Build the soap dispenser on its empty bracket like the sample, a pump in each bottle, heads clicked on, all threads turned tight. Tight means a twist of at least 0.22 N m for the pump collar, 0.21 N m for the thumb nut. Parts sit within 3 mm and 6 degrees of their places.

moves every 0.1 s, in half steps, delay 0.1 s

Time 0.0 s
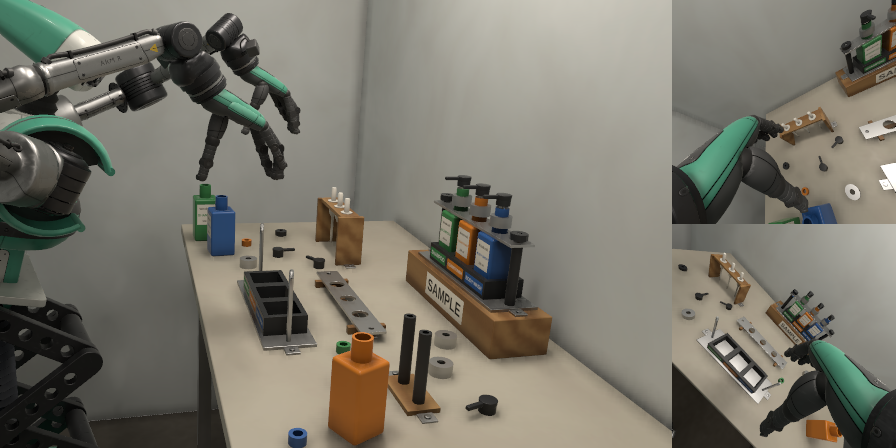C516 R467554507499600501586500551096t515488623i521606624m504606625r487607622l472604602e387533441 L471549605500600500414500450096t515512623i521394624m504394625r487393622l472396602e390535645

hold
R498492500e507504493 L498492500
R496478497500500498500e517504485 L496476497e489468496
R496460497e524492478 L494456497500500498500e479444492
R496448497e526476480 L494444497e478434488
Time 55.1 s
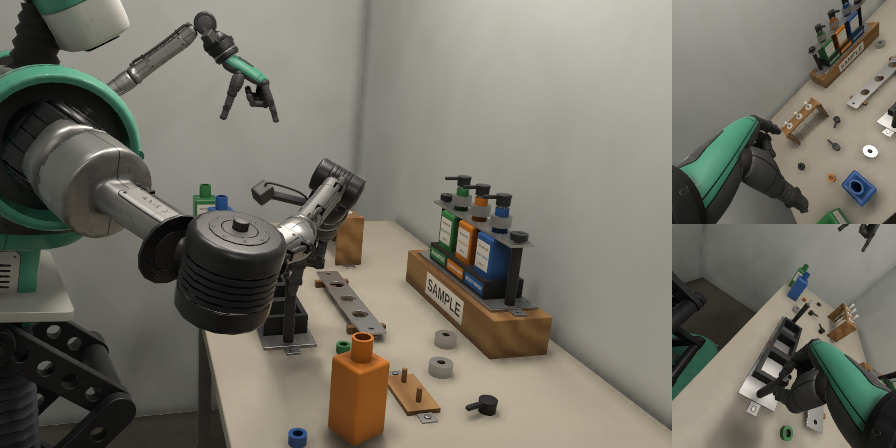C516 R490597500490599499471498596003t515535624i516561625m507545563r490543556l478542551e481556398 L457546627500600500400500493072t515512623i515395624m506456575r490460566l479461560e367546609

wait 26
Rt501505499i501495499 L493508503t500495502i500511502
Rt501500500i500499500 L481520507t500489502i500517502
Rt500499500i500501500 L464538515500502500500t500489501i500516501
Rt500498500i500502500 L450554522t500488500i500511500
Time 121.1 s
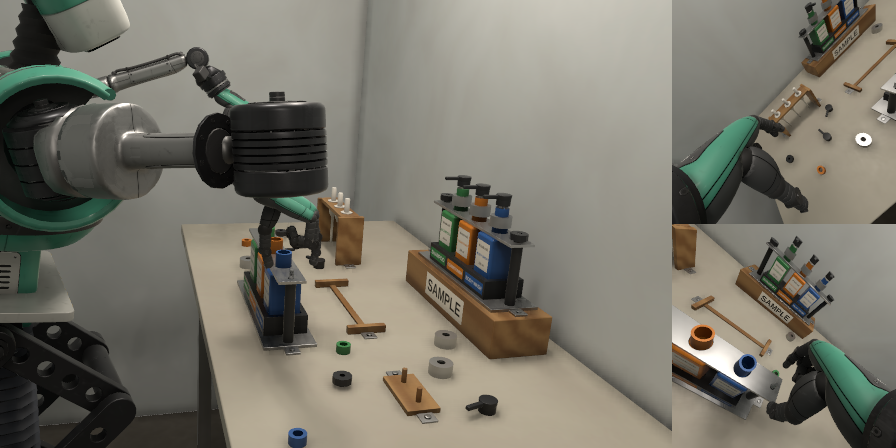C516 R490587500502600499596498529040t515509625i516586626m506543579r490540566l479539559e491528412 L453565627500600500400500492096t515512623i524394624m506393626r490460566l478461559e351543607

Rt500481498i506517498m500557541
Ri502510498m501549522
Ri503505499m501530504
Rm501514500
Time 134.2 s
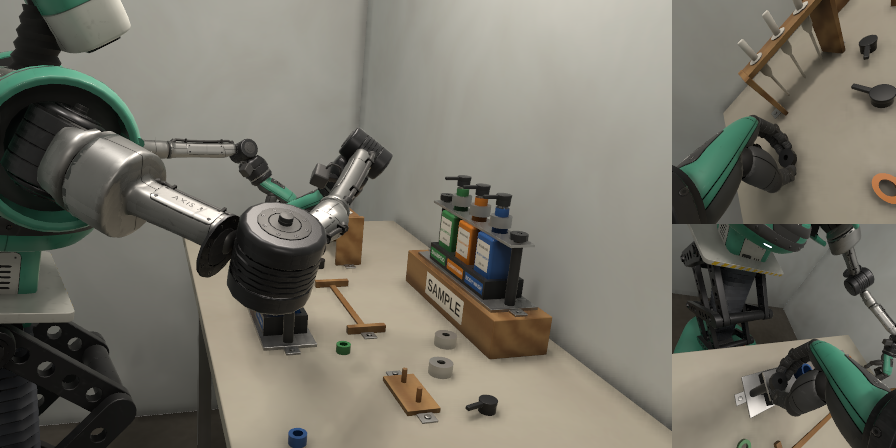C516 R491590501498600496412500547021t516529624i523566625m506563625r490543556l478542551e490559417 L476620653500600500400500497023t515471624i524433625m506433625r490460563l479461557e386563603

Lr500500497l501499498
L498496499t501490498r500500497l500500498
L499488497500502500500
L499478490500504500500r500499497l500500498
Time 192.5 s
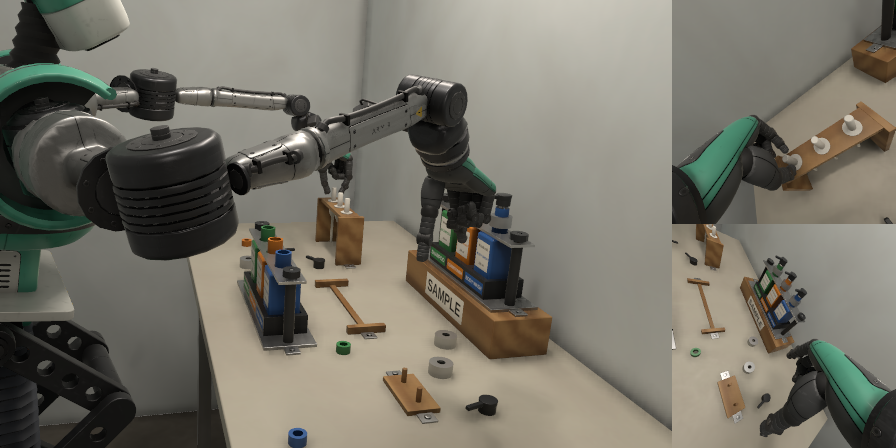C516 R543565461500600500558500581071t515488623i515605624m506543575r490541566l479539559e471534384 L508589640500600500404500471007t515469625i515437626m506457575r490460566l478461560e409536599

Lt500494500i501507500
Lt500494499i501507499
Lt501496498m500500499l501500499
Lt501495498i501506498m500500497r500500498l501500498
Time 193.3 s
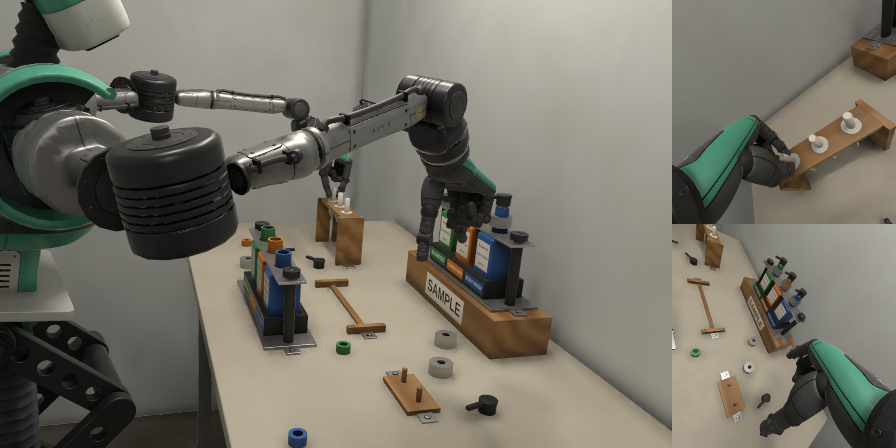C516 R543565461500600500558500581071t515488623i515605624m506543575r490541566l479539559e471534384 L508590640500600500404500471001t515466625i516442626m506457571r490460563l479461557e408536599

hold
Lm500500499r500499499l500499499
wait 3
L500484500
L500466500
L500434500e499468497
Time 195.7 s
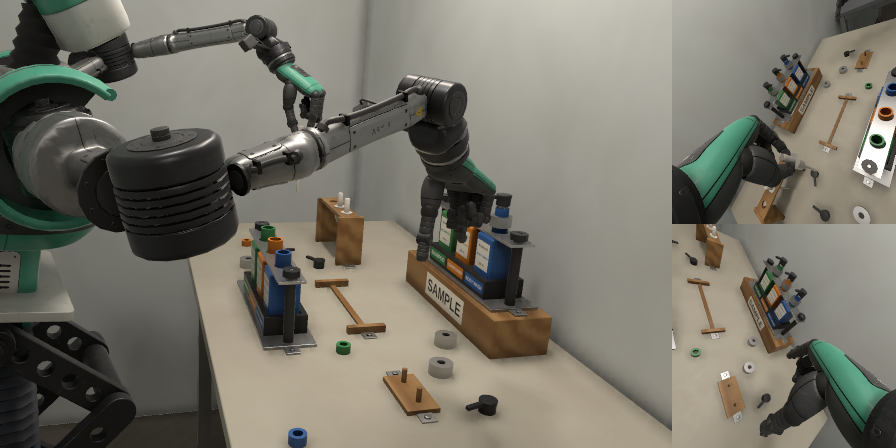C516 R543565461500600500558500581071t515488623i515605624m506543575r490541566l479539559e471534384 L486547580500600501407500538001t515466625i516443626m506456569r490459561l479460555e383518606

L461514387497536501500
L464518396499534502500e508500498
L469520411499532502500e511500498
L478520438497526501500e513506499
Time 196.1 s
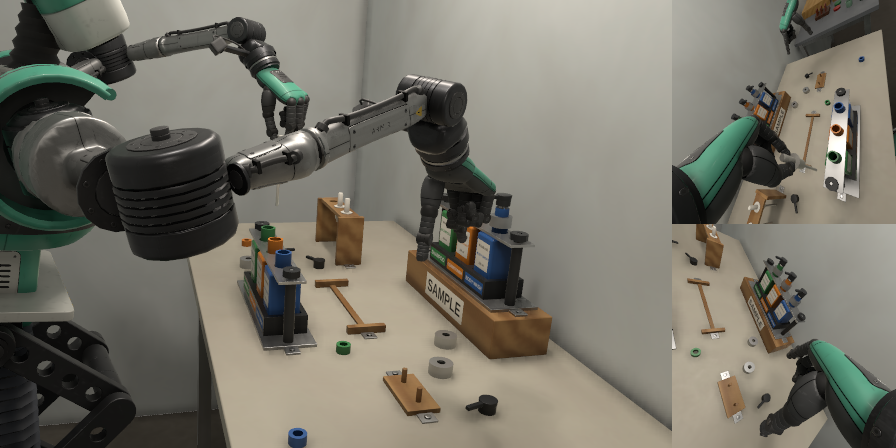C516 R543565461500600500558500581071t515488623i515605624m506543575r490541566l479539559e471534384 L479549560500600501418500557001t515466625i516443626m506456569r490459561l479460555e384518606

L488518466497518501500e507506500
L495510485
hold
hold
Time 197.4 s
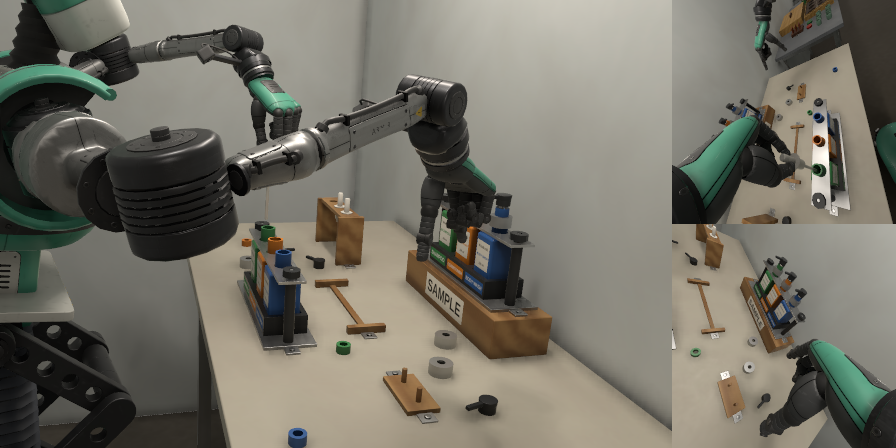C516 R543565461500600500558500581071t515488623i515605624m506543575r490541566l479539559e471534384 L476553551500600500427500568001t515466625i516443626m506456569r490459561l479460555e385519606

L503516499498502496500
L501520498499500497500
L501522498
L498534499
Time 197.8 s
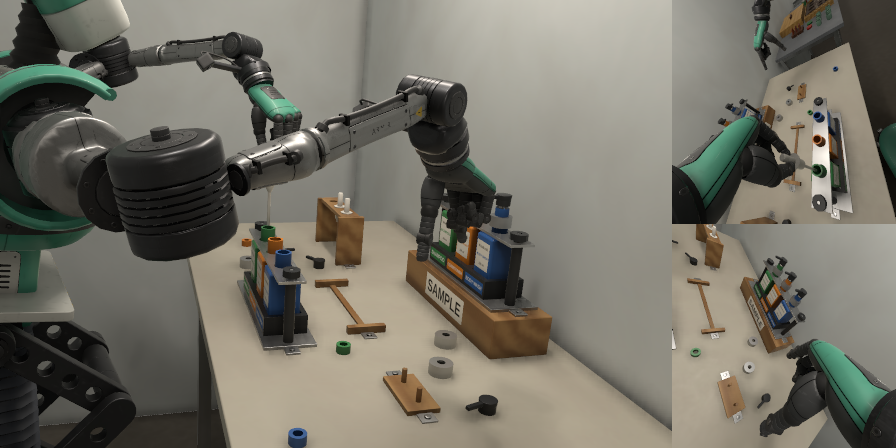C516 R543565461500600500558500581071t515488623i515605624m506543575r490541566l479539559e471534384 L476556551502600499427502568001t515466625i516443626m506456569r490459561l479460555e385520606

L498548499
L500568500
L500582500e500524504
L497584501e497526505
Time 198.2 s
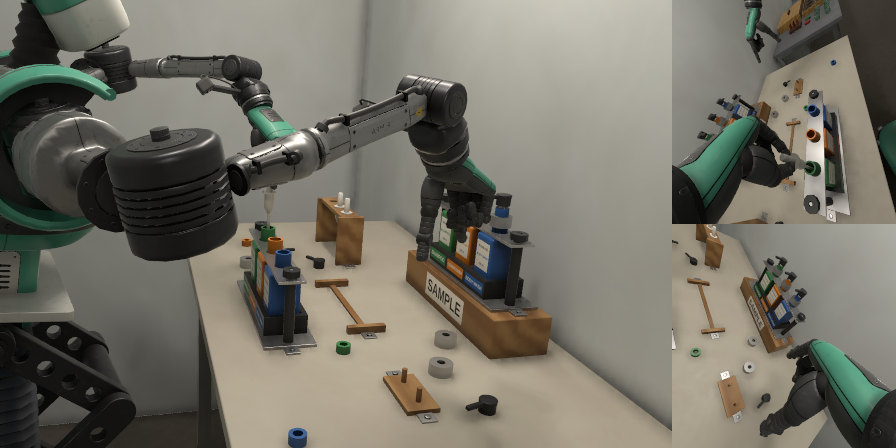C516 R543565461500600500558500581071t515488623i515605624m506543575r490541566l479539559e471534384 L477568551502600499427502568001t515466625i516443626m506456569r490459561l479460555e385524607

L498574499e497524505
L498552499e498516503
L500530500t502495498m500500499
L500512500
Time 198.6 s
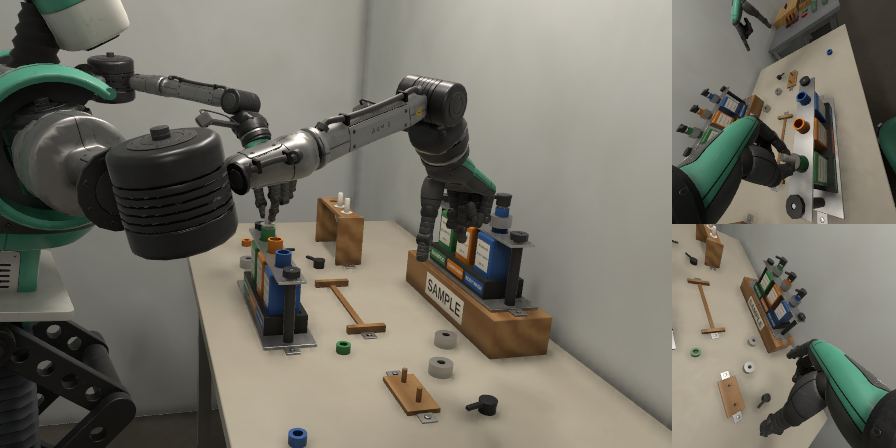C516 R543565461500600500558500581071t515488623i515605624m506543575r490541566l479539559e471534384 L476582551502600499427502568001t515466625i516443626m506456569r490459561l479460555e385529608

hold
hold
hold
hold
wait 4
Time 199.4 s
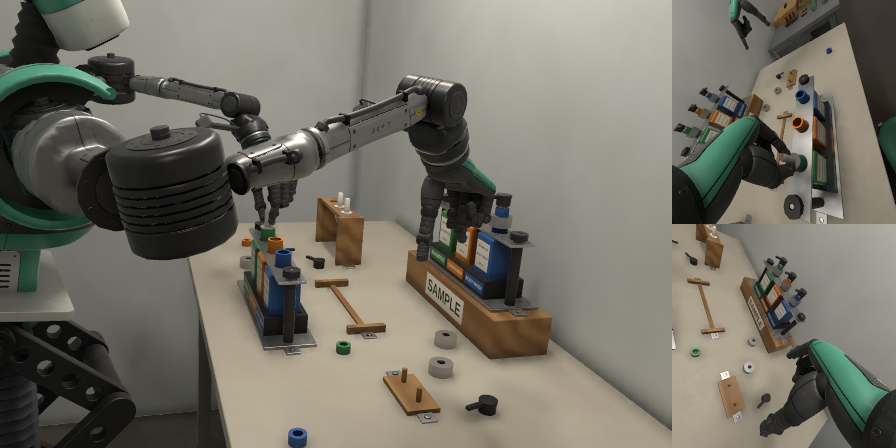C516 R543565461500600500558500581071t515488623i515605624m506543575r490541566l479539559e471534384 L476583550502600499427502568001t516466624i516443626m506456568r490459561l479460555e385529608

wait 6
Lt500495499
hold
hold
hold
hold
hold
Lt500497499i500502499
Lt500499500i500501500
Lt500501500i500499500
Lt500502500i500499500
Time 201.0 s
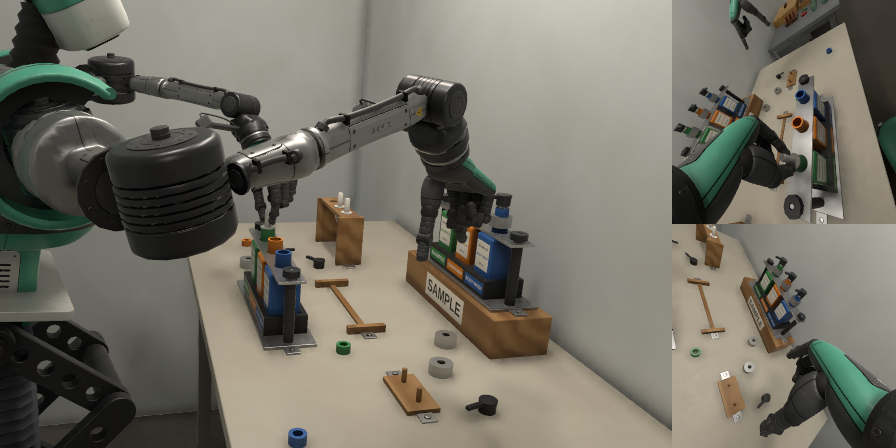C516 R543565461500600500558500581071t515488623i515605624m506543575r490541566l479539559e471534384 L476583550502600499427502568002t516467625i516442626m506456568r490459561l479460555e385529608

Lt500503500i500498500
L500498500t500503500i500497500
L500488500t500505500i499493500m500500502r500500502l500500501
L500472500t500502500m500501503l500500502
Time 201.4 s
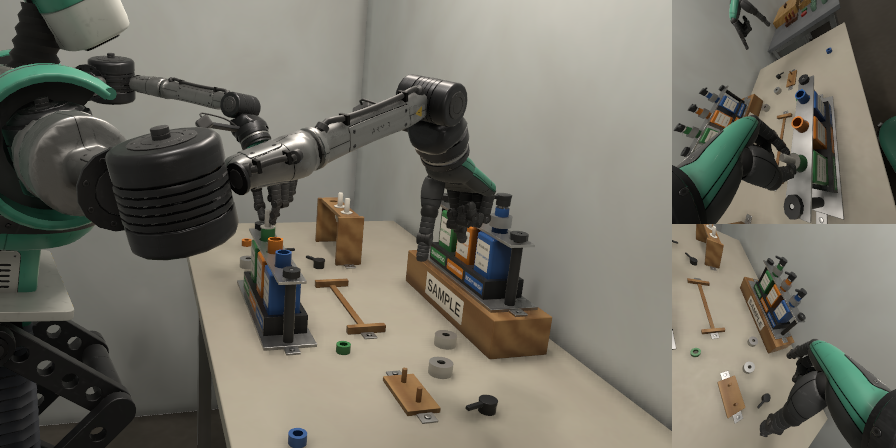C516 R543565461500600500558500581071t515488623i515605624m506543575r490541566l479539559e471534384 L476583551502600499427502568006t516470625i516440626m506456568r490459561l479460555e385529608

L501460506500496500500m500501504
L506454516500492500500r500500502l500500502
L519462541500484500500t500504500i500496500m500500502r500500502
L531476567500478500500m500499502r500500502e496492500
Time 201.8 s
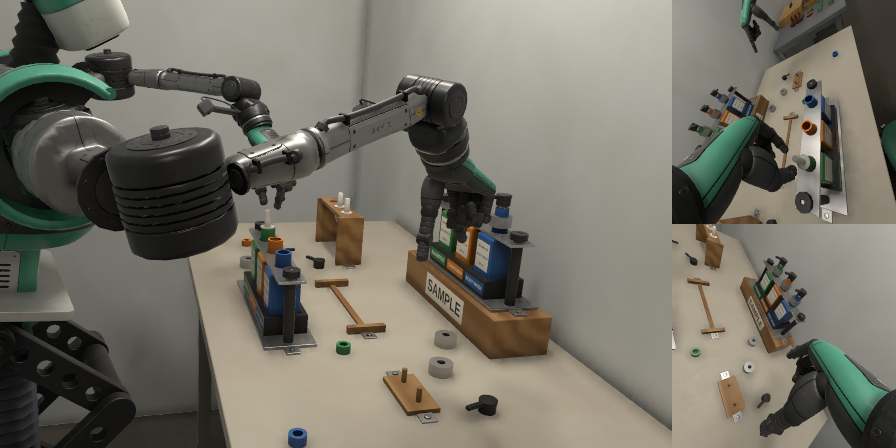C516 R543565461500600500558500581071t515488623i515605624m506543575r490541566l479539559e471534384 L478574553502600499424502565010t516471625i515434626m506457572r490459564l478460558e384527608

L540488590500474500500r500500502l500500501e498492499
L546496603500472500500
L548502607502470501500
L548504607502472501500l501501501
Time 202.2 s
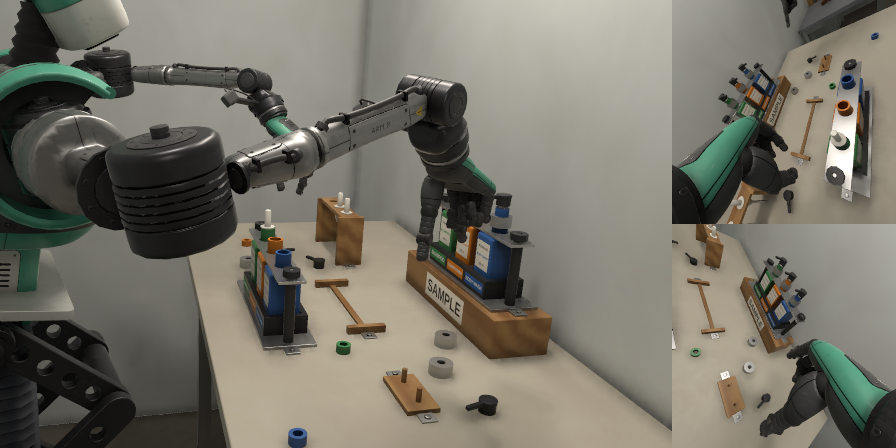C516 R543565461500600500558500581071t515488623i515605624m506543575r490541566l479539559e471534384 L486572572502600499413502549016t515475625i515431626m506456574r490459566l478460559e384526608

L549506605502472501500
L550508608502472501500i500500499e531498492
L551510606502472501500
L548512607501472498500
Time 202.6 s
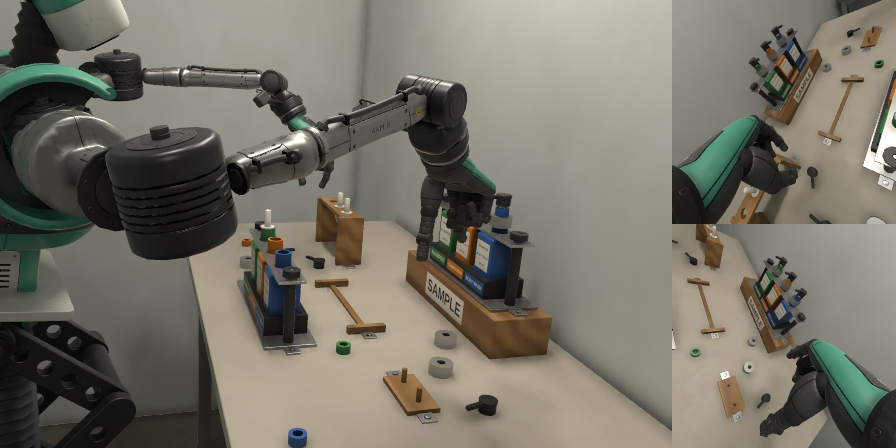C516 R543565461500600500558500581071t515488623i515605624m506543575r490541566l479539559e471534384 L497574595500600500405500530016t515475625i515431625m506456574r490459566l479461560e389527606

L547516604501472498500
L547518604502472501500
L543520592502472501500
L537522579503474499500
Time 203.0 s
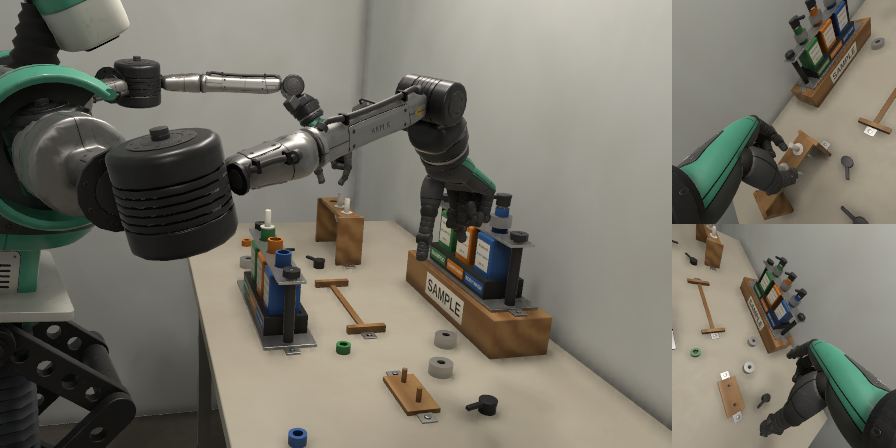C516 R543565461500600500558500581071t515488623i515605624m506543575r490541566l479539559e471534384 L507577617500600499401500510016t515476625i515431625m506456574r490459566l479461560e400530603

L526520552503480499500
L515516529503488499500
L506510513503494499500
hold
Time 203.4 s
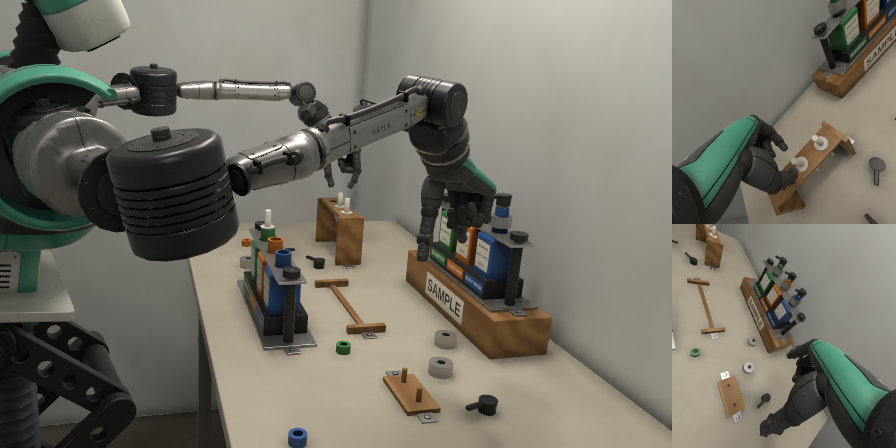C516 R543565461500600500558500581071t515488623i515605624m506543575r490541566l479539559e471534384 L512581627500600499400500498016t515476625i515431625m506456574r490459566l479461560e409533598

hold
hold
hold
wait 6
L499516497e497498501
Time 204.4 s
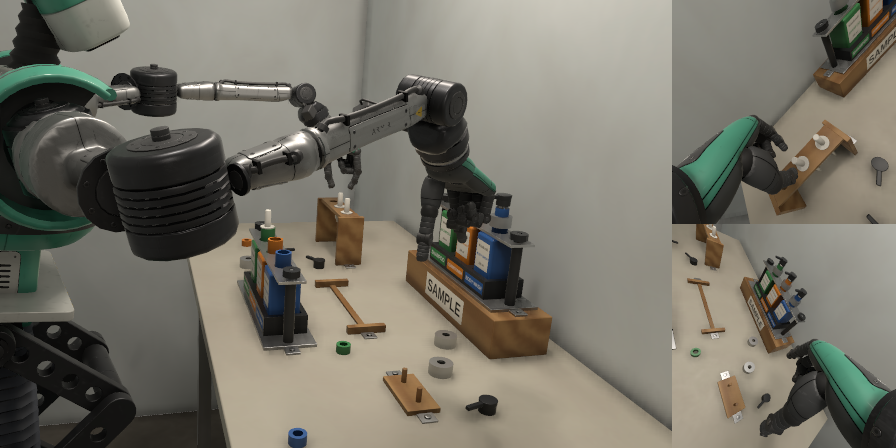C516 R543565461500600500558500581071t515488623i515605624m506543575r490541566l479539559e471534384 L512581627500600500400500497016t515476625i515431625m506456574r490459566l479461560e410533598

L500532496t500497500i500501500
L501538498t500494500i500503500
L500536500
L500524500t499495500i499503500
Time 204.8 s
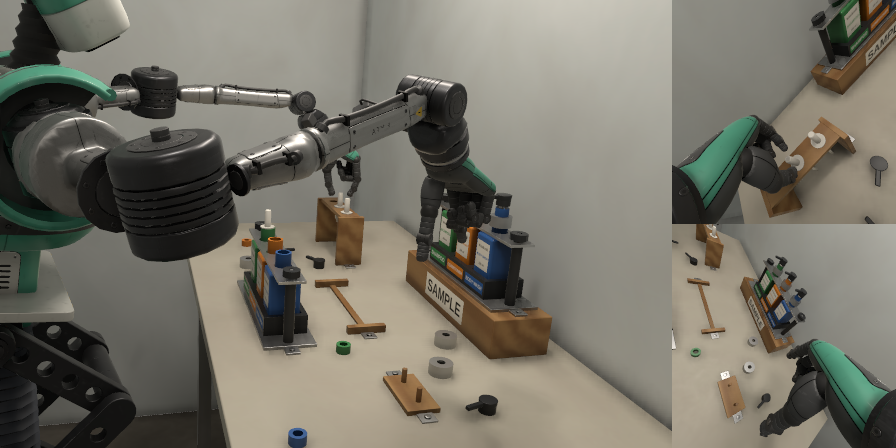C516 R543565461500600500558500581071t515488623i515605624m506543575r490541566l479539559e471534384 L512587627500600500400500497014t516473625i516432625m506456574r490459566l479461560e410534598

Lt500496500i500504500
Lt500495500
Lt500495500i500504500
Lt500495500i500504500
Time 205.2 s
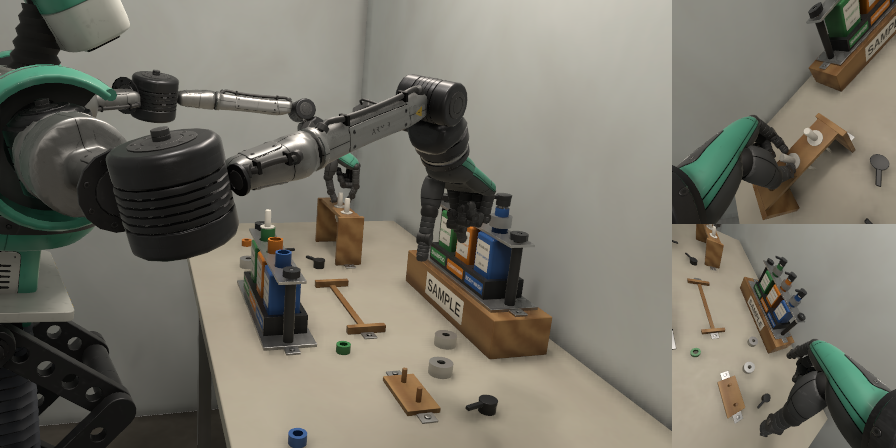C516 R543565461500600500558500581071t515488623i515605624m506543575r490541566l479539559e471534384 L512590627500600500400500497006t515467625i515436625m506456574r490459566l479461560e410536598

Lt500495500i500504500
Lt500500499i501504500
Lt500498499i500501500
Lt500494498i500504499m500500498r500500498l500500498
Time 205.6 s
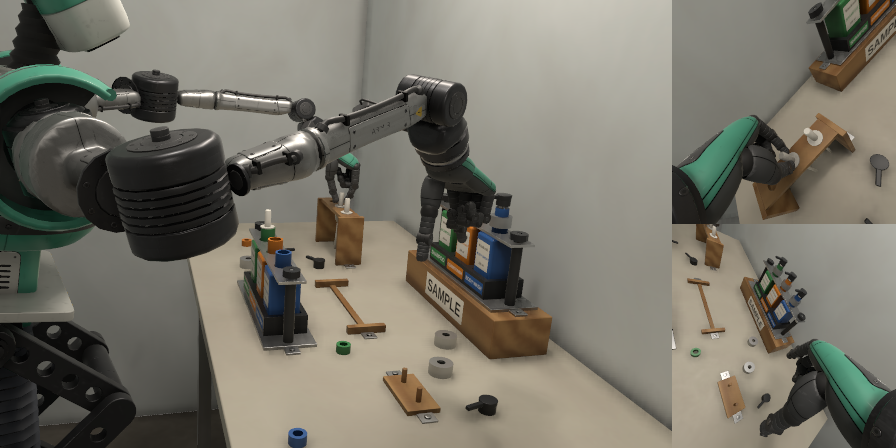C516 R543565461500600500558500581071t515488623i515605624m506543575r490541566l479539559e471534384 L512590627500600500400500497001t515464625i516440626m506456574r490459566l479461560e410536598

Li500503499m500500497r500500497
Lm500500497l500500497
Li501504499m500500497r500500497
Lm500500497l500499498
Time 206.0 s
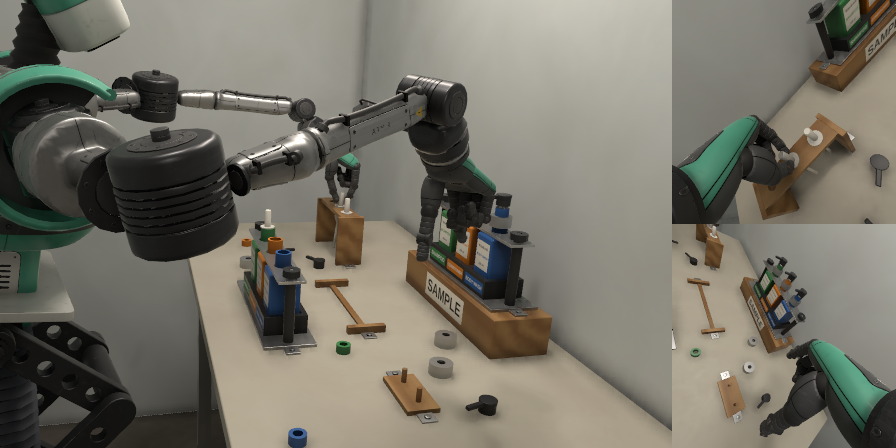C516 R543565461500600500558500581071t515488623i515605624m506543575r490541566l479539559e471534384 L512590627500600500400500497000t515463624i515440626m506456571r490459563l479461557e410536598

hold
hold
L500486500
L500468500
L500440500
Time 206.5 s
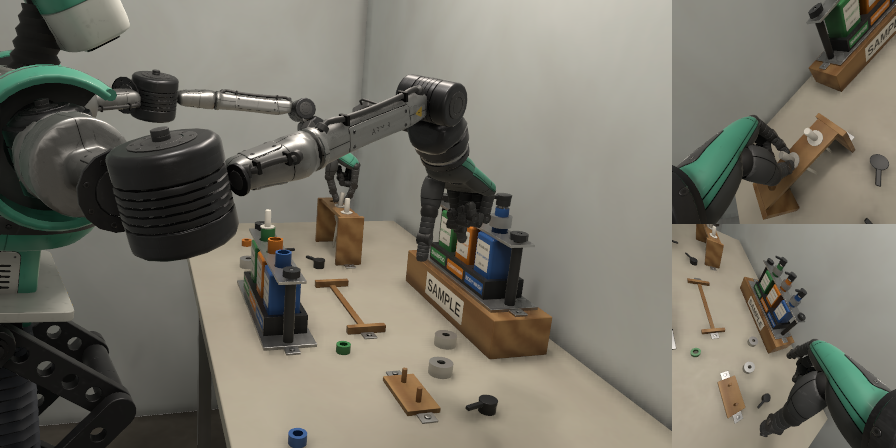C516 R543565461500600500558500581071t515488623i515605624m506543575r490541566l479539559e471534384 L512589627500600500400500497000t515463624i516440626m507456569r490459562l479460556e410535598

L498416499
L498394499
L499386497e508450484
L495394485500506500500e503454488
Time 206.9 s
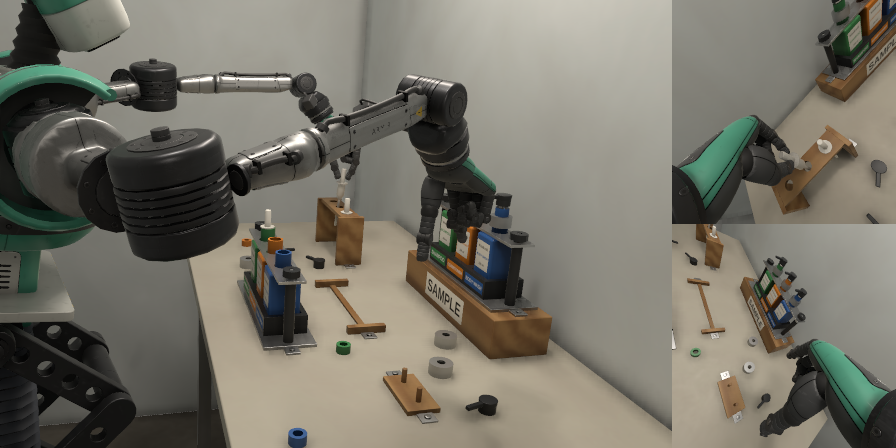C516 R543565461500600500558500581071t515488623i515605624m506543575r490541566l479539559e471534384 L512572627500600500400500497000t515463624i516440626m507456569r490459562l479460556e410529597

L491412466500516500500e496462495
L480436439500526500500t501496499r499499499l500500499e474470512
L471452415500530500500e454476523
L468464398497532501500e454482520
